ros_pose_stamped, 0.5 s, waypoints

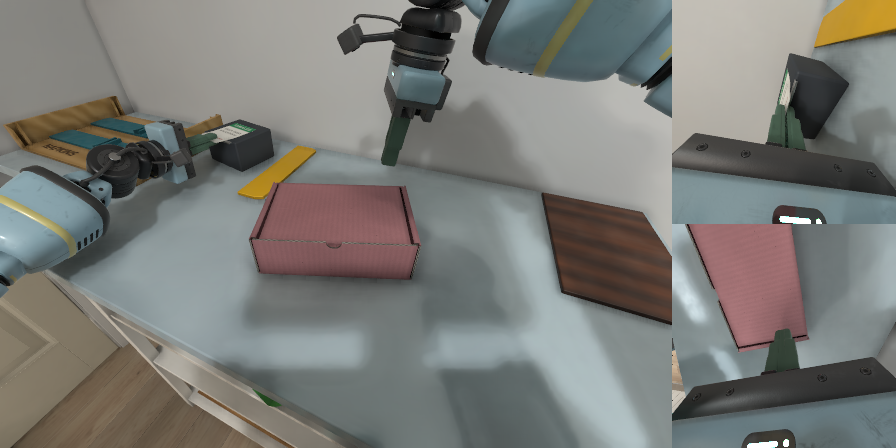R 611 -80 148, 1 14 -99, 100 -4 0, 0. L 836 282 80, 88 -47 -9, -8 4 -100, 1. Base. Head 0 40. Camera 231 0 333, 77 0 -64, 0 -100 0
right_pose: {position: {x: 0.6113, y: -0.0801, z: 0.1481}, orientation: {x: -0.720, y: -0.690, z: -0.052, w: 0.047}}
right_gripper: {position: 0.0000}
left_pose: {position: {x: 0.8361, y: 0.2820, z: 0.0800}, orientation: {x: -0.378, y: 0.632, z: -0.581, w: 0.346}}
left_gripper: {position: 0.0009}
base: {forward: 0.0000, left: 0.0000, turn_left: 0.000}
head: {pan: -0.001, tilt: 0.692}

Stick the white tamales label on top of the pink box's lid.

right_pose: {position: {x: 0.6113, y: -0.0801, z: 0.1481}, orientation: {x: -0.720, y: -0.690, z: -0.052, w: 0.048}}
right_gripper: {position: 0.0015}
left_pose: {position: {x: 0.8338, y: 0.2827, z: 0.0878}, orientation: {x: -0.388, y: 0.627, z: -0.576, w: 0.354}}
left_gripper: {position: 0.0054}
base: {forward: 0.0000, left: 0.0001, turn_left: 0.000}
